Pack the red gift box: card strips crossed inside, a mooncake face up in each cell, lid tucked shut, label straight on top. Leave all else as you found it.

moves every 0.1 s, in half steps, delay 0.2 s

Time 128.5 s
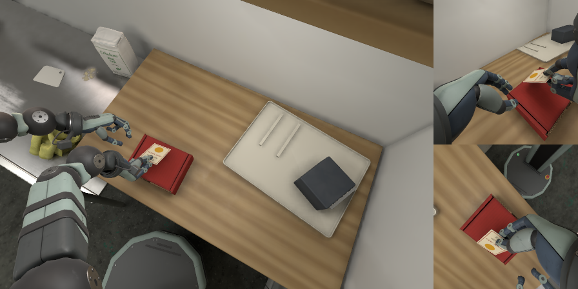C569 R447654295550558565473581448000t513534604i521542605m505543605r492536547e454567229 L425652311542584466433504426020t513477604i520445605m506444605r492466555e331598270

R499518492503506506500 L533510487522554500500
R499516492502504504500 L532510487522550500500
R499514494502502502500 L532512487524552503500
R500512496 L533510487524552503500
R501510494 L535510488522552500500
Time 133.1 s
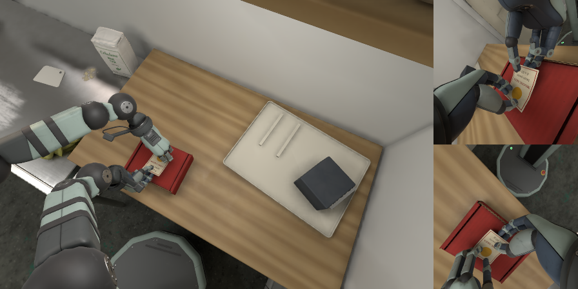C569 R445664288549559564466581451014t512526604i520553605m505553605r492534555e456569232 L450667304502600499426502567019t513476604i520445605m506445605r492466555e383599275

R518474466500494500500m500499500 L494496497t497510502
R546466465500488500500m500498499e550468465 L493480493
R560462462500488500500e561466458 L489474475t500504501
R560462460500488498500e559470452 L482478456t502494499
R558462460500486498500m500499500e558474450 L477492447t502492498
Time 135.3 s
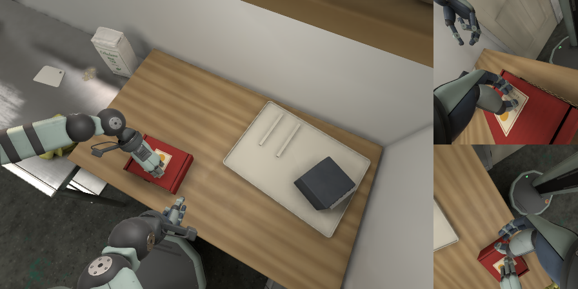C569 R474643262531559574480581444014t512526604i520553605m505553605r492534555e496558199 L445667293502600498426503567020t513477604i520445605m506445605r492466555e374591274

L458440534500458500500
L447454545502448502500t501501500
L444464550502444502500
L444466550500444502500
L445466548500444502500
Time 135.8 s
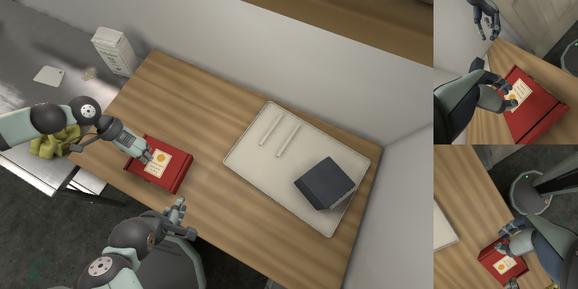C569 R474643262531559574480581444014t512526604i520553605m505553605r492534555e496558198 L437654300502600499410502543020t512477605i520445605m506445605r492466555e362583271

L445464548502442502500
L456472538502456502500e465492486
L478486516502480500500
hold
L502500498
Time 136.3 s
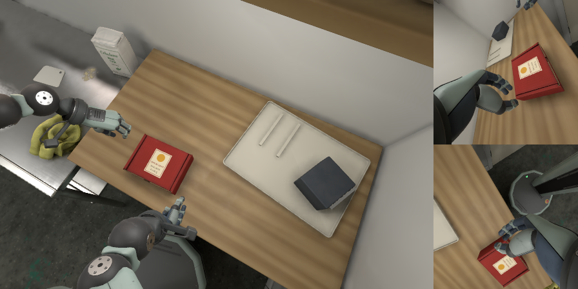C569 R474643262531559574480581444014t512526604i520553605m505553605r492534555e496558199 L422646313500600500400500493020t513477604i520445605m506445605r492466555e348579266

hold
hold
hold
R498498496 L498500500
hold
L500500498
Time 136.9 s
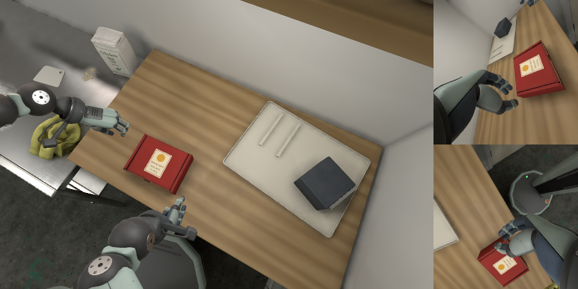C569 R474643262531559574480581444014t512526604i520553605m505553605r492534555e496557199 L422645314500600500400500491020t513477604i520445605m506445605r492466555e347579266

hold
hold
hold
hold
hold
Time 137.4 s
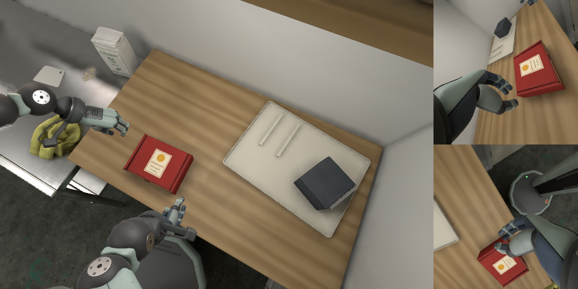C569 R474643262531559574480581444014t512526604i520553605m505553605r492534555e496557198 L421646314500600500400500491020t513477604i520445605m506445605r492466555e347579266

hold
hold
hold
hold
hold
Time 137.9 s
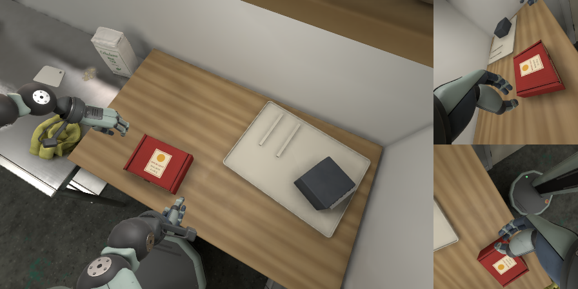C569 R474643262531559574480581444014t512526604i520553605m505553605r492534555e496557198 L422646314500600500400500491020t513477604i520445605m506445605r492466555e347579266

done
